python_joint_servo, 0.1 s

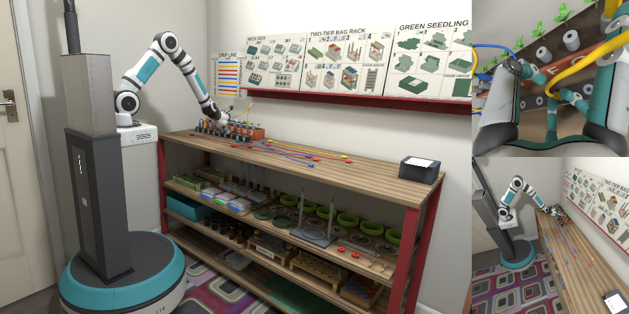R joints 8 33 115 143 29 23, 736 -13 845, 82 17 -54, -53 -12 -84, 34, tips 0 -23 133, 112 -36 130, 12 20 132, -14 25 134, -113 -37 129. Torso joints 563. Base. Camera -623 -1312 1173, 71 65 -27, 68 -74 2
arm.servo_j([0.143, 0.576, 2.011, 2.493, 0.507, 0.393])
arm.gripper.move(0.034)
arm.move_thumb(0.000, -0.023, 0.133)
arm.move_index(0.112, -0.036, 0.130)
arm.move_middle(0.012, 0.020, 0.132)
arm.move_ring(-0.014, 0.025, 0.134)
arm.move_little(-0.113, -0.037, 0.129)
torso.move(0.563)
base.move(0.000, 0.000, 0.000)

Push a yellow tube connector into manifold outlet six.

arm.servo_j([0.145, 0.574, 2.020, 2.495, 0.510, 0.390])
arm.gripper.move(0.059)
arm.move_thumb(0.000, -0.031, 0.133)
arm.move_index(0.113, -0.037, 0.130)
arm.move_middle(0.016, 0.038, 0.130)
arm.move_ring(-0.016, 0.038, 0.131)
